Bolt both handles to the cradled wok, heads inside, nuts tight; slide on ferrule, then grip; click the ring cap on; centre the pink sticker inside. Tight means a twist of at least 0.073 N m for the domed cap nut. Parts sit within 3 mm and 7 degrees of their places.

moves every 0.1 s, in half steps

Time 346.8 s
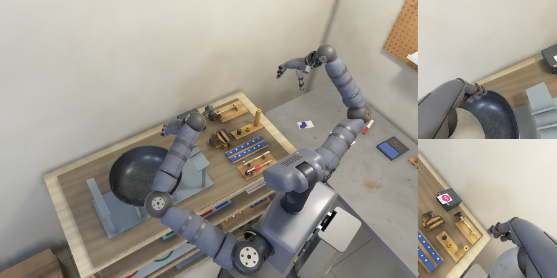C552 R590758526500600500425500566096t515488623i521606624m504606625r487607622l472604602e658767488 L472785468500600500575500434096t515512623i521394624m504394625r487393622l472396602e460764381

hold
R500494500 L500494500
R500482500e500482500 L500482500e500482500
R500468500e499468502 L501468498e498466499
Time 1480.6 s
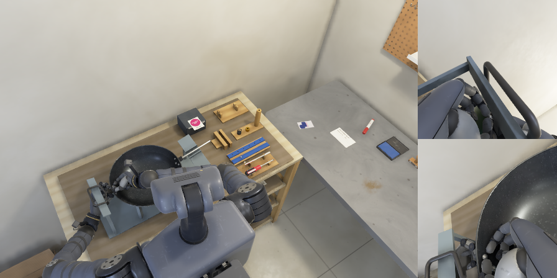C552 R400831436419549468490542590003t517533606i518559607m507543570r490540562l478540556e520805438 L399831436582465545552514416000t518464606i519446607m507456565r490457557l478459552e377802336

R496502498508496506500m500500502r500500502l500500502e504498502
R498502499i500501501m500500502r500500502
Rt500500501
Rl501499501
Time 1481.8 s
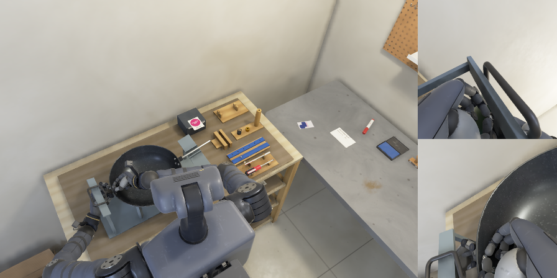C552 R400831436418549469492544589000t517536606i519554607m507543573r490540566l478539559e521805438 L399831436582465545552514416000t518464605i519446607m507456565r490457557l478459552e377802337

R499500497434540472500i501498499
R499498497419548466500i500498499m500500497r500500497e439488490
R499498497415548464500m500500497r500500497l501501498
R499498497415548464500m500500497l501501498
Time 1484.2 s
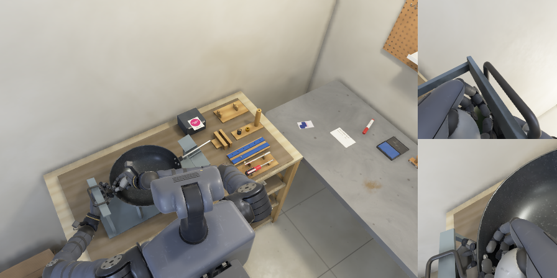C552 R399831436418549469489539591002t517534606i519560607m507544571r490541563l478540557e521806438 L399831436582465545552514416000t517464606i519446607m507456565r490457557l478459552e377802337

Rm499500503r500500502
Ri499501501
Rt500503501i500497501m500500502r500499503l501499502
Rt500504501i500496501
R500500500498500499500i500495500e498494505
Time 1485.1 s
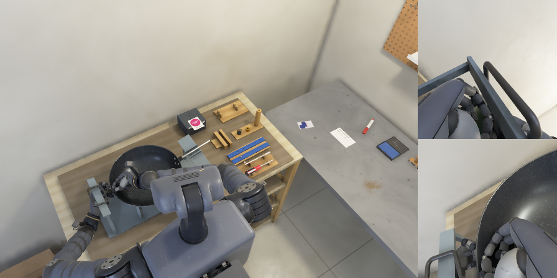C552 R400831436419549469488539591000t517535606i519554608m506543574r490540566l479539559e521805438 L399831436582465545552514416000t518464605i519446607m507456565r490457557l478459552e377802337

R498500499463520485500t501505498i501497498m500500497r500500497l500500497
R501500498434540472500i501496498
R499498497419548466500t501503499i500497499m500500497r500500497l501500497e441488491
R497498497415548464500i500498499m500500497r500500497
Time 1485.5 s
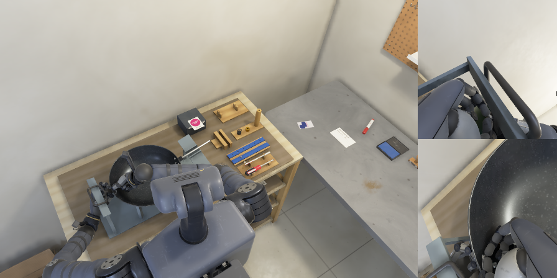C552 R400831436419549468517572567000t517536606i519553607m506543571r490540563l479539556e513804437 L399831436582465545552514416000t518464605i519445607m507456565r490457557l478459552e377802337

R497496497415548464500m500500497l500501498
R499498497415548464500m500500497r500501498
R499496497415550464500e443480485
R499496497421546466500
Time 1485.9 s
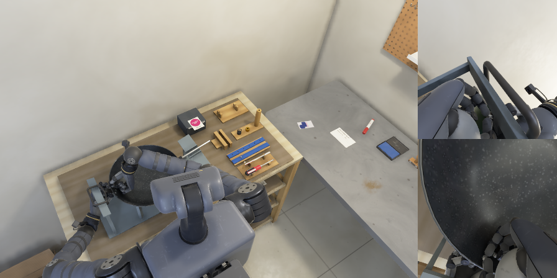C552 R400831435420550466552586503000t516535606i519553607m506543567r491541560l479540554e501801433 L399831436582465545552514416000t517463605i519445608m507456565r490457557l478459552e377802337

R498498499448528479500
hold
hold
R500500500
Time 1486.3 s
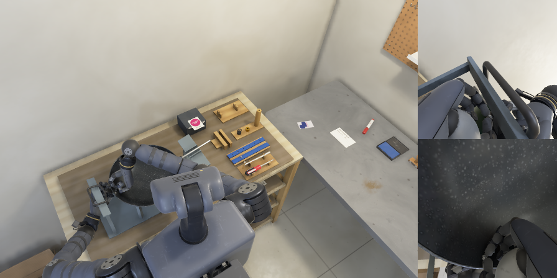C552 R400830435420549465558578478000t516536606i519554607m506543567r491541560l479540554e497799432 L399831436582465545552514416000t517463605i519445608m507456565r490457557l478459552e377802337

hold
R500500500504498502500i500499500l500500499
R501500503530484511500t501501500l500500499
R503502503557468524500t500499500i500501500l500500501
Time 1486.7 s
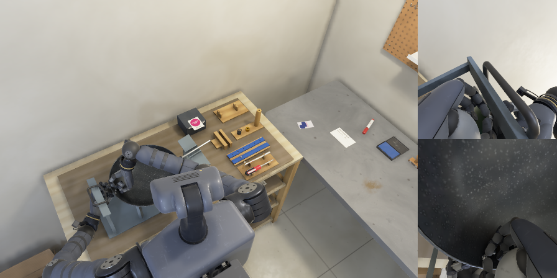C552 R400830435420550466554584495000t516535606i519554607m506543567r491541560l478540554e498800433 L399831436582465545552514416000t517463605i519445608m507456565r490457557l478459552e377802337

R503502503574458531500t500497500i500502500l500500501
R504500502579452534500t500496500i500503500e555512520
R502500501581452534500t500497500
R501500503583454535500t501500500i499504500m500500502r500500502l500500501
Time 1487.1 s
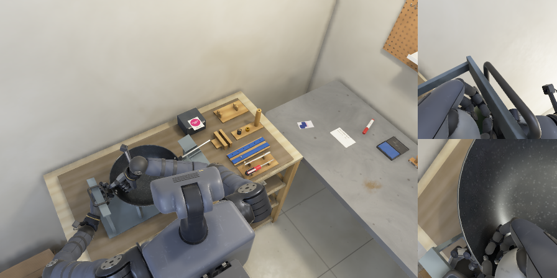C552 R400831436419549467523577560003t516532606i519557607m506543567r491541560l478540555e510803436 L399831436582465545552514416000t517464606i519446607m507456565r490457557l478459552e377802337

R501500503583454535500m500500505r500499503l500500502e561508515
R502500501576456532500i499503501m500500505r500498503
R500500500552470521500m500499503r500499503l500500502
R498502499526486512500m500500502
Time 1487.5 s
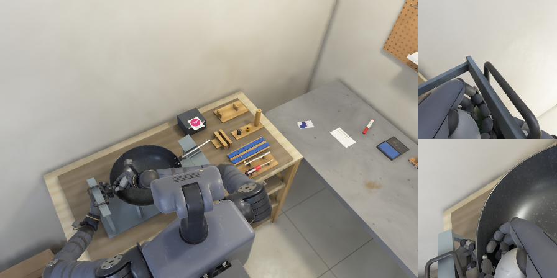C552 R400831436419549468490542590003t517533606i518560608m506543572r491540564l478540557e520805438 L399831436582465545552514416000t518464606i519446607m507456565r490457557l478459552e377802337

R496500498m500501502r500501502l501499502
Rl501499502
R498500499500500500500
hold
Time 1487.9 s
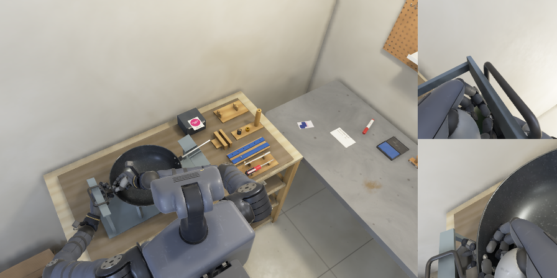C552 R400831436418548468488539591004t517533606i518560607m506544574r491541565l479539559e521805438 L399831436582465545552514416000t518464606i519446607m507456565r490457557l478459552e377802337

Rt500503501i500496501m500500501r499500501
Rt501504501
R498500499498502499500i501495500
Rt501498500i501495500
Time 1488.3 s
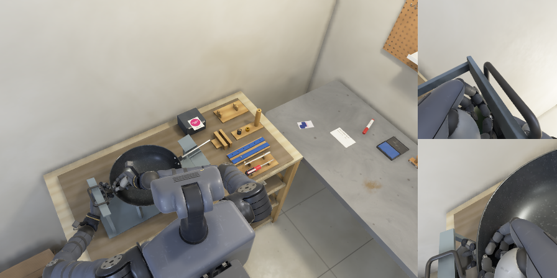C552 R400831436418549469488539591000t517536606i519556608m506544574r490540566l479539559e521805438 L399831436582465545552514416000t518464606i519446607m507456565r490457557l478459552e377802337

Rt500497500i500495500
Rt500498500i500499500
R498500499493504497500t500502498i500499498m500500499r500500499l500500499
R499500497465522486500t501505498i501497498m500500497r500500497l500500497
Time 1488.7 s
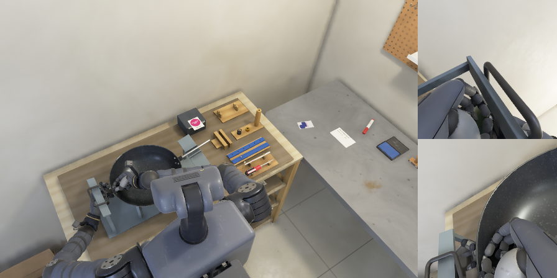C552 R400831436418549469492544589000t517535605i519554607m507544574r490540566l479539559e521805438 L399831436582465545552514416000t518464606i519446607m507456565r490457557l478459552e377802337

R499500497434540472500i501496498l501500497e451490496
R499500497419546466500i500497499m500500497r500500497
R499498497415548464500m500500497r500500497l501501498
R500498496413550463500m500500497l500500498
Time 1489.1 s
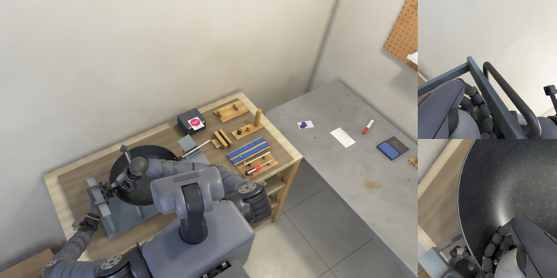C552 R400831436420550468533583546000t517535606i519553607m507544570r490540562l479540556e510804436 L399831436582465545552514416000t518464605i519445607m507456565r490457557l478459552e377802337

R500498496415550464500m500500497r500501497l500500498e437480485
R497498497415548464500
R498498499421544466500
R499498497448528479500
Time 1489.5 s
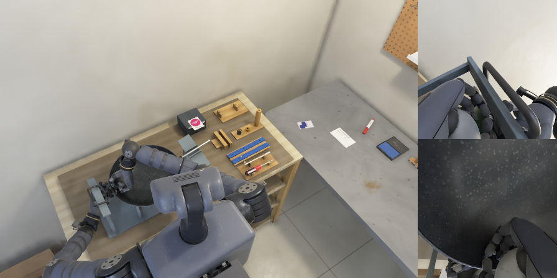C552 R400830435421550465558579482000t516535606i519553607m507544567r490541559l479540554e498800432 L399831436582465545552514416000t517464605i519445608m507456565r490457557l478459552e377802337

Rt502505498m500500498r500501499l500501499
hold
Ri501496498m500500497r500501498l500501498
hold
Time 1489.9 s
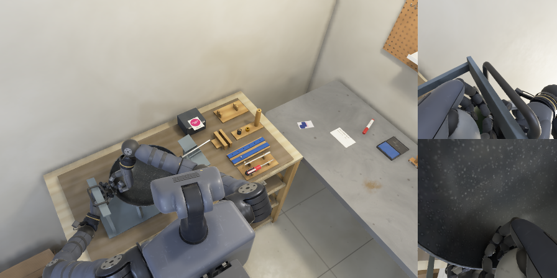C552 R400830435421550465559578478000t517535606i519553607m507544565r490542558l478541552e496800432 L399831436582465545552514416000t518464605i519445608m507456565r490457557l478459552e377802337

R498500499504498502500t502504498i501497499
R499500502530484511500t501501500i500499500m500500501r500500501l500500501
R503502503557468524500t500499500i500501500
R504502502574456531500t499498500i499502500 L504498500
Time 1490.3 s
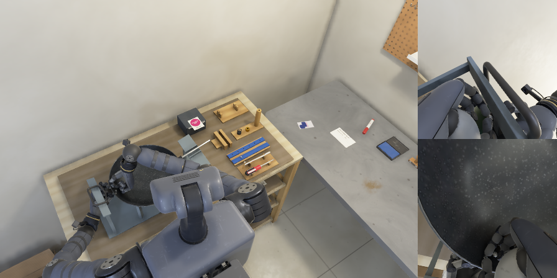C552 R400831435420550467550586511000t517534606i519554607m507544565r490542558l478541553e500801433 L399831436582465545552515416000t517464605i519445608m507456565r490457557l478459552e377802337

R504502502579452534500t499496501i499504500e556512521
R502500501581452534500t500497500
R502500501581454534500
R502500501581454534500t500498500e561510515
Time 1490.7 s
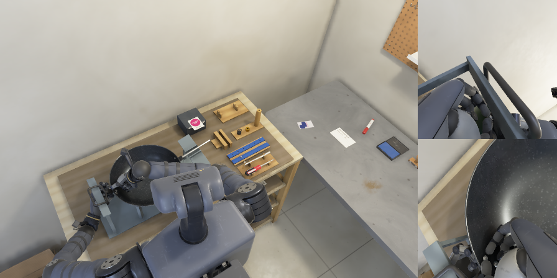C552 R400831436419550468513567573004t517531606i519557607m507544565r490542559l478541553e513804436 L399831436582465545552514416000t517464605i519446607m507456565r490457557l478459552e377802337

R501500503577456533500t500499500
R500500500554470522500
R496502498526486512500
hold
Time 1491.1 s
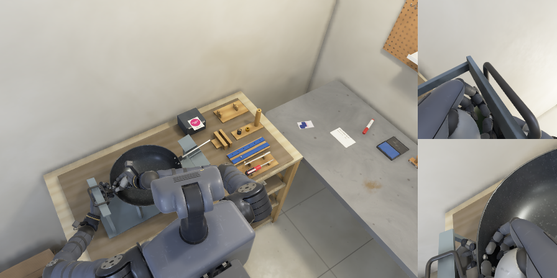C552 R400831436418549469489540591005t517531606i518557607m507544565r490542559l478541553e521806438 L399831436582465545552514416000t517464605i519446607m507456565r490457557l478459552e377802337

hold
R498502499500500500500
hold
hold
Rt500503501i500497501m499500509r500498507l501498507
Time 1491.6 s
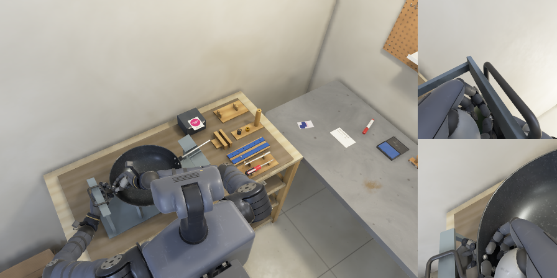C552 R400831436419549469488539591005t517531606i518557607m507544565r490542559l478541553e521806438 L399831436582465545552514416000t517464605i519446607m507456565r490457557l478459552e377802337

R500502500497500501500t500504501i500496501
Rt501504501i501495501r500499506
Rt501504500i501496500l500500501
Rt500504500
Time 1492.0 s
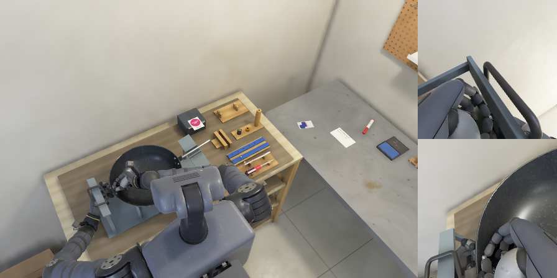C552 R400831436418548468488540591000t518535607i519553608m506544574r490540566l479539560e522806438 L399831436582465545552514416000t517464605i519446607m507456565r490457557l478459552e377802337

R498498499493504497500t500500499i500498499
R498498499464522484500t500502498i500496497m500500498r500500498l500500498e473490501
R499500497434540472500t501502498m501500497r500500497l501500497
R497500497419546466500t501504499i501496498m500500497r500500497e441488491
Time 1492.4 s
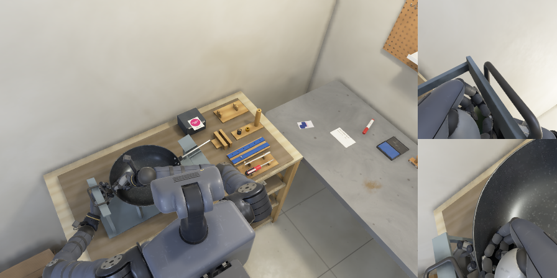C552 R400831436419549468506561579000t517535606i519552608m506544572r490540564l479539558e517805437 L399831436582465545552514416000t518464605i519446607m507456565r490457557l478459552e377802337

R497498497415548464500m500500497r500500497l501501497
R499496497415550464500m500500497r500500497
R499496497415550464500i500496498m500500497e439484484
R499496497413548463500t502505498i500495497m500500497r500501498l500501498
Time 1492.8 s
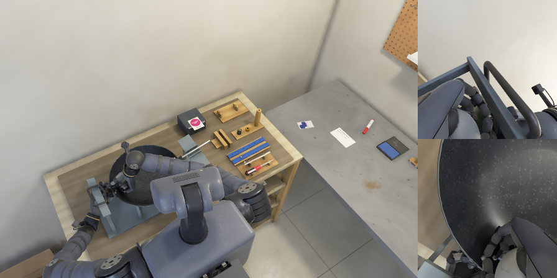C552 R400831435420549467545587521000t516535606i519552608m506544569r490540561l479540555e504802434 L399831437582465545552514416000t517463605i519445608m507456565r490457557l478459552e377802337

R498496499419546466500
R498498499448528479500t503506498i501494497m500500497r500501497l500500498
Rm500500497l500500498
R500500500496502498500t503504498i501496498m500501498l500501499
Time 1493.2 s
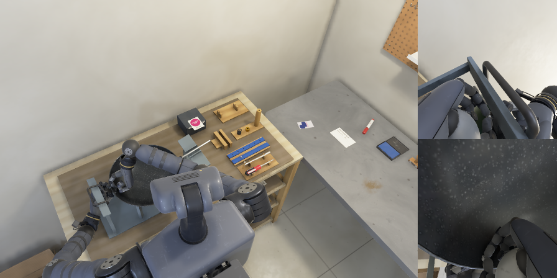C552 R400830435420549465558579478000t515536606i519551608m506544565r490541558l479540553e497800432 L399831437582465545552514416000t517463605i519445608m507456565r490457557l478459552e377802337

hold
Rm500500501r499501501l500500501
hold
hold
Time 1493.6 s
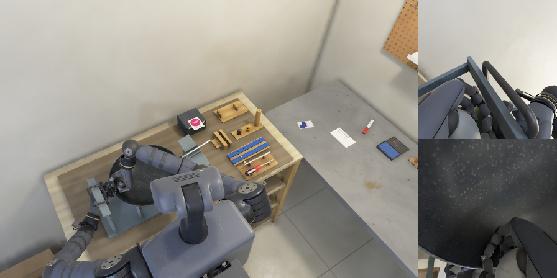C552 R400830435420549465558578478000t516535606i520551608m506544565r490542558l478541553e497800432 L399831437582465545552514416000t517463605i519444608m507456565r490457557l478459552e377802337

hold
hold
hold
hold
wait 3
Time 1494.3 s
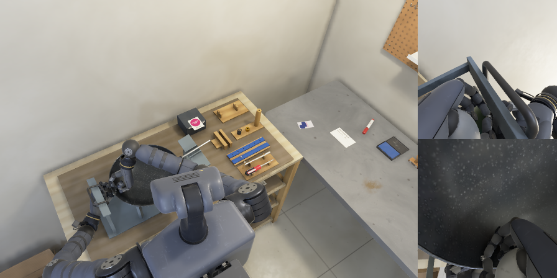C552 R400830435420549465558578478000t516535606i520551608m506544565r490542559l478541553e497800432 L399831437582465545552514416000t517463605i519444608m507456565r490457557l478459552e377802337

hold
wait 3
R503500503530484511500t501502499i500498499m500500501
R502500505561466525500t500501500i500499500m500500501
R504500506576456532500t500498500i500501500m500500499e552510521
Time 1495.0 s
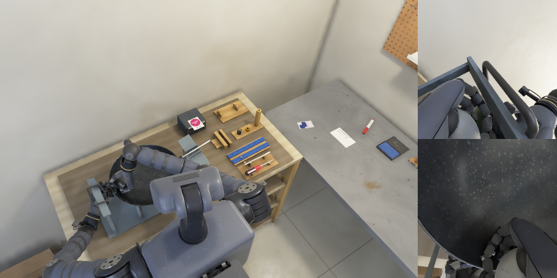C552 R400831435420549466552586503000t516535606i519552608m506544566r490542559l478541553e501801433 L399831437582465545552514416000t517463605i519444608m507456565r490457557l478459552e377802337

R503500503579454534500t500497500i500503500m500500499
R503500503581452534500t500496500i500504500
R503500503583452535500t500496500i499508500m500500502r500499501l500499501e561512516
R501500503583452535500t501499500m500499505r500500502l500500502
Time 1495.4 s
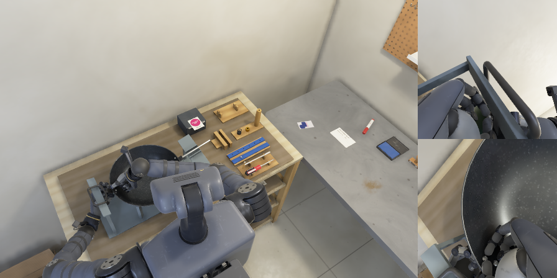C552 R400831436419549467517573567004t515531606i519556608m506544565r490542559l478541553e513804437 L399831436582465545552514416000t517464606i519445608m507456565r490457557l478459552e377802337

R502500501577456533500t502502500m500500506r500500502l500500503e555508509
R501500498551470523500m500500506r500500502l500500503
R497500497524486511500m500500504r500500502
R496502498509496504500m500500502r500500502l500500502
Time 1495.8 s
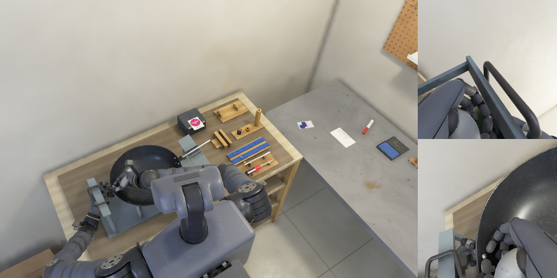C552 R400831436419548468488541590004t517533606i518560608m506544573r490542562l478540557e521805438 L399831436582465545552515416000t517464606i519445608m507456565r490457557l478459552e377802337

Rm500500502r500500502
Rr500500502l501500501
Rt500500501
Rt500504501i500496501r500499502l501499502
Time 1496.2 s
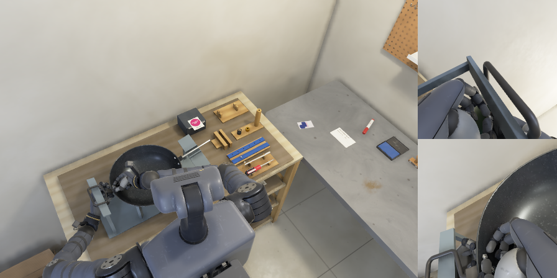C552 R400831436418548468488540591003t517533606i518560607m506543574r490542564l478540558e521805438 L399831436582465545552514416000t517464606i519445608m507456565r490457557l478459552e377802337

hold
Rt500504500i500495500
R498500499t500498500i500495500
Ri501495500
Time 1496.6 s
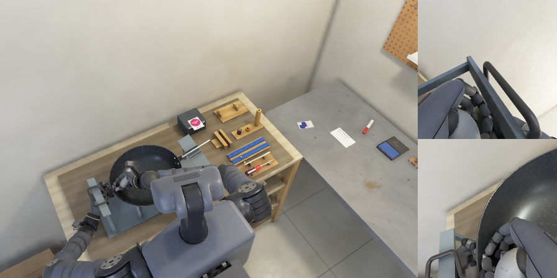C552 R400831436418548468488540591000t517536607i519555608m506543574r490541566l479539560e521805438 L399831436582465545552514416000t517464605i519445608m507456565r490457557l478459552e377802337

Rt500500499i500499499l500500499
R499500497495504498500t501503498i501498498m500500497r500500498l500500498
R499500497465522484500t501505498r500500497l501500497
R501500498434540472500t501505498i501496498m500500497e451490496
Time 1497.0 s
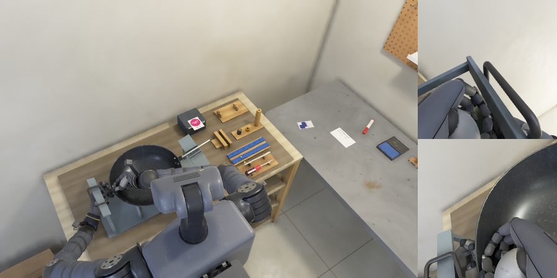C552 R400831436419549469496550587000t517536606i519554607m507544572r490541564l479539558e519805437 L399831436582465545552514416000t517464605i519445608m507456565r490457557l478459552e377802337

R499498497419546466500t500504499m500500497r500500497l501501497
R499498497417548465500t501503499m500500497r500500497
R499496497417548465500m500500497l500500498
R499496497415548464500t502504499m500500497r500501498l500500498e439482485
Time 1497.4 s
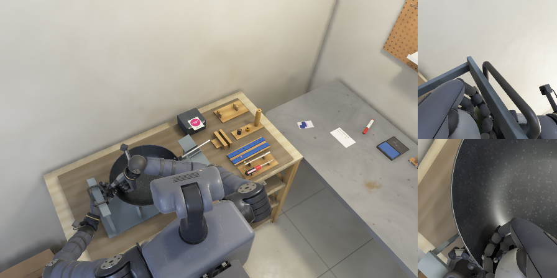C552 R400831435420550467537585538000t516536606i520553607m507544569r490541561l479540555e507803435 L399831437582465545552514416000t517464605i519445608m507456565r490457557l478459552e377802337

R498496499415548464500
R497496501421546466500
R500498500450528480500
R502500501482510492500t504505498i500496498m500501499r500501499l500501499
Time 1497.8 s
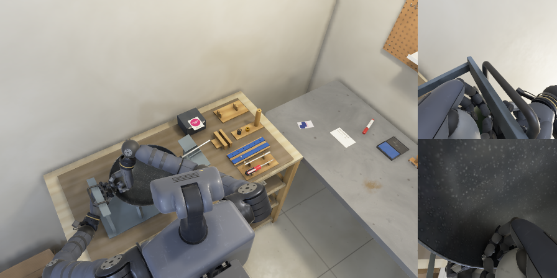C552 R399830435420549465558579479000t515536606i520553607m507544567r490541559l479540554e497800432 L399831437582465545552514416000t517464606i519445608m507456565r490457557l478459552e377802337

hold
Rt503506498i501495498m500501498r500501498l500501498
Rm500500497r500501498
Rr500501498
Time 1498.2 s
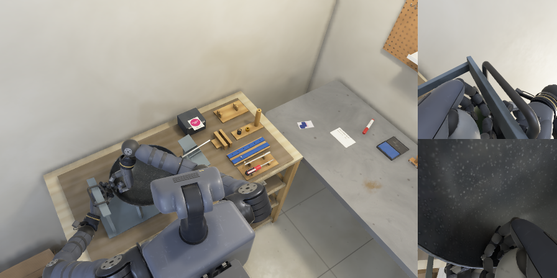C552 R400830434421550465559578477000t516537606i520552608m507545564r490543557l478541552e496800432 L399831436582465545552514416000t517464605i519445608m507456565r490457557l478459552e377802337

Rt502505498i500496498m500500499
R500502504516492507500t501502499i500498499
R502502505546474519500t500500499i501500500m500500501r500500501
R504502506568460529500t500498500i500502500e546510519
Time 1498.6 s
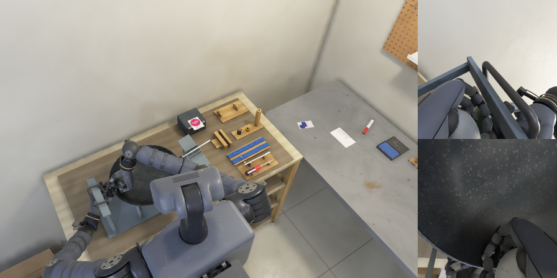C552 R400830435420550465555584494000t516536606i520553608m507545563r490543557l478541551e499801432 L399831437582465545552514416000t517464605i519445608m507456565r490457557l478459552e377802337

R504502506579454534500t500497500i500503500
R503502503583454535500t500496501i499504500
R504502502583454535500t501496501i500504500
R501498503581452534500t501499500i500505500m500500502r500499501l500499501e562508517
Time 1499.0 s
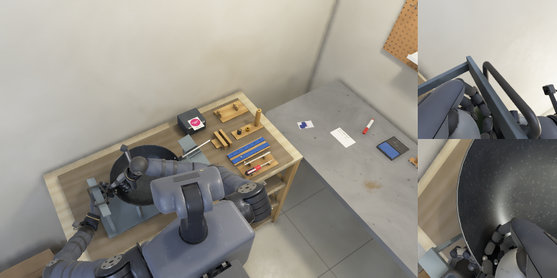C552 R400831436419550468523577560003t515532606i519557608m507545564r490543557l478541551e511804436 L399831436582465545552515416000t517464606i519445608m507456565r490457557l478459552e377802337

R501498503581452534500i499504500m500499504r500498503l500499503
R500500500566462528500
R499502497538478517500t501501500m500499505r500498503l501499504
R496502498515492507500m500500505r500498503l501499504
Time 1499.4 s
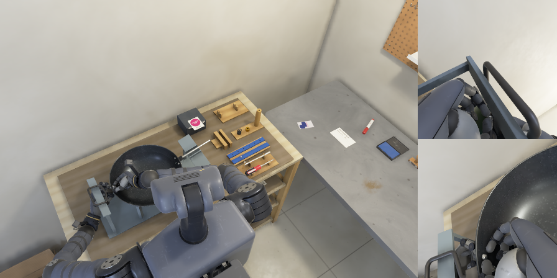C552 R400831436419549468490542590004t516533606i518561608m507543569r490541561l478540555e521806438 L399831436582465545552514416000t518464606i519445608m507456565r490457557l478459552e377802337

R498502499504498502500r500499503l501499504
Rl500500502e498496504
Rr500501501
Rr500501501
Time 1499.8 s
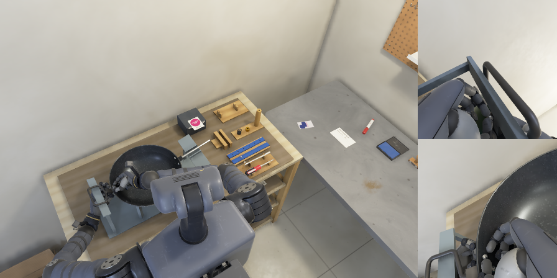C552 R400831436419549468488540591004t517533606i518561608m507544572r490540564l478539558e521805438 L399831436582465545552514416000t517464606i519445608m507456565r490457557l478459552e377802337

hold
Rt501501501
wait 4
Rt500499500
hold
hold
hold
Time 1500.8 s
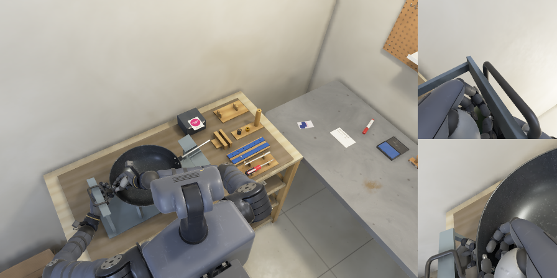C552 R400831436419549468488540591003t518534606i518560608m507544572r490541564l478539558e521805438 L399831436582465545552515416000t517464605i519445608m507456565r490457557l478459552e377802337

Rt500499501
hold
hold
hold
hold
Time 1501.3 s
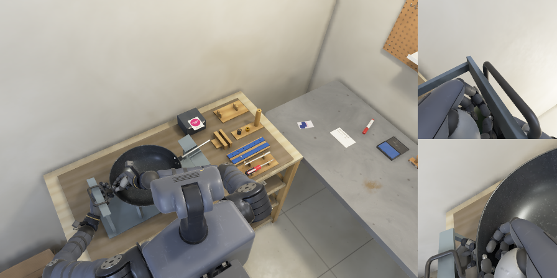C552 R400831436419549468488540591003t518534606i518561608m507544572r490541564l478539558e521805438 L399831436582465545552514416000t517464605i519445608m507456565r490457557l478459552e377802337

Rt499498501
hold
Rt500504500i500495500m500500502r500500502l500500501
hold
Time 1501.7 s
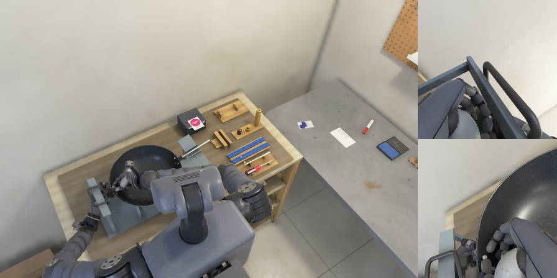C552 R400831436419549468488540591003t517534606i518560608m507544573r490541565l478539559e521805438 L399831436582465545552514416000t517464606i519446607m507456565r490457557l478459552e377802337

R498500499i500495500
Rt500497500i500495500
Rt500497500
Rt500498500i500500499
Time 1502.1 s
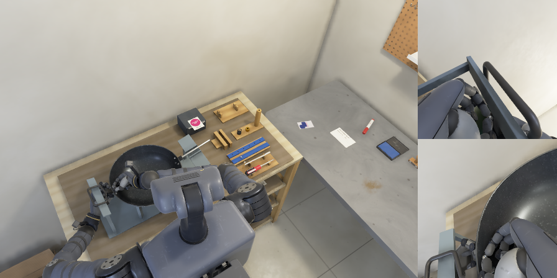C552 R400831436419549468489540591000t517534606i519554608m507543574r490541566l478539559e521805438 L399831436582465545552515416000t517464605i519446607m507456565r490457557l478459552e377802337

Rt500502499i500499499m500500499r500500499l501500499
Rt501505498i501497498m500500497r500500497l501500497
Rt501505498i501496498
Ri501495498m500500497r500500497
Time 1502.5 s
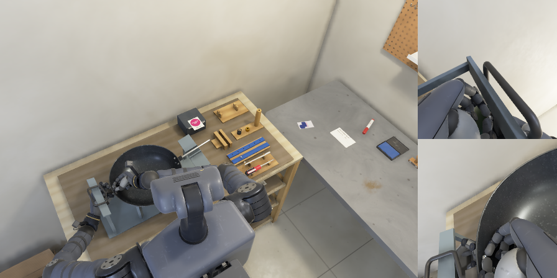C552 R400831436419549468488540591000t517535605i519554607m507544572r490540564l479540557e521805438 L399831436582465545552514416000t517464605i519446607m507456565r490457557l478459552e377802337

Rm500500497r500500497l500500498
Rm500500497l500500498
R501500498487508494500m500500497r500500497l500501498
R501500498455526482500m500500497r500500497l501501498
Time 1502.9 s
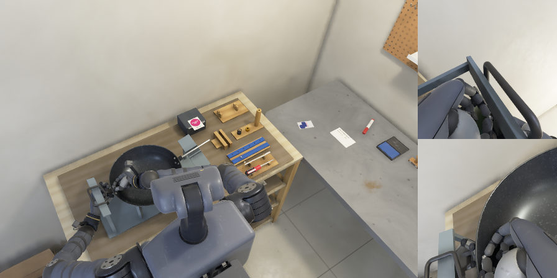C552 R400831436419549468491544590000t517535606i519554608m507544568r490540561l479540555e520805438 L399831436582465545552515416000t517464606i519446607m507456565r490457557l478459552e377802337

R499498497428542470500e448490494
R499498497419548466500t501504499i501497498m500500497r500501498l500501498
R499498497417548465500
R499498497415548464500i500497498m500501500r499502499e439482485
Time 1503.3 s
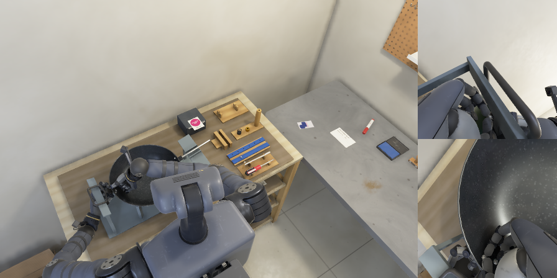C552 R400831435419549468531582549000t517535606i520553608m507544565r491541558l479541552e509804435 L399831437582465545552514416000t517464605i519445608m507456565r490457557l478459552e377802337

R499496497415548464500
R498496499417548465500r499500501l500499501
R498498499430540471500
R500500500462522483500
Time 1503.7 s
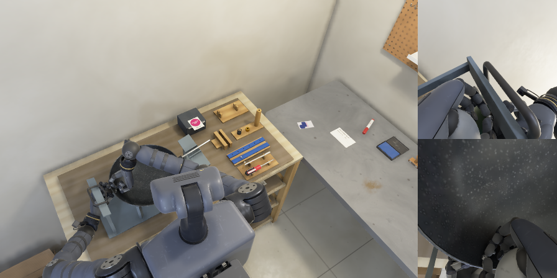C552 R400830435420549465557580483000t516536606i519553607m507545565r490542558l478541553e497800432 L399831436582465545552514416000t517464605i519445608m507456565r490457557l478459552e377802337

R502500501487508494500
hold
hold
R499502502
